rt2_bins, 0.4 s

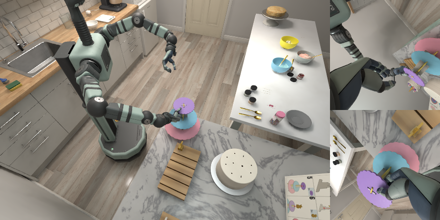R 588 -349 242, 57 82 2, 13 -6 -99, 0, tips 13 31 104, 19 43 106, 3 42 104, -11 39 102. L 556 -112 358, 45 -81 -38, 89 40 19, 19, tips 13 -23 105, 18 -55 105, 4 -55 105, -11 -56 102. Base. Camera 502 -957 1024, 0 62 -79, 100 -4 -3

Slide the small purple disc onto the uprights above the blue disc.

0 126 128 115 123 127 125 254 128 128 128 128 128 128 128 128 128 128 128 128 128 128 128 128 128 128 192 128 128 128 128 128 128 128 128 128 128 128 128 128 128 128
